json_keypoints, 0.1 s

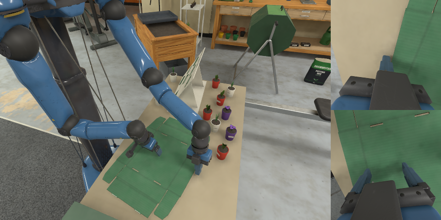R 414 -24 826, 0 34 -94, 100 0 0, 90. L 664 -16 826, 12 -17 -98, -99 -2 -12, 0. Base. Camera 792 -466 1573, -41 64 -65, 85 52 -3
{"right": {"points": [414.3, -65.2, 938.9, 358.9, -24.0, 826.4, 468.9, -23.9, 826.0]}, "left": {"points": [649.4, 4.0, 943.1, 653.9, -16.6, 824.5, 673.7, -16.2, 826.9]}, "base": [0.0, 0.0, 0.000]}

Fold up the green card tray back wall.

{"right": {"points": [414.6, -66.6, 921.9, 359.3, -25.4, 809.4, 469.3, -25.3, 809.1]}, "left": {"points": [644.6, 3.3, 932.3, 648.7, -17.4, 813.7, 669.8, -16.9, 816.2]}, "base": [0.0, 0.1, 0.000]}
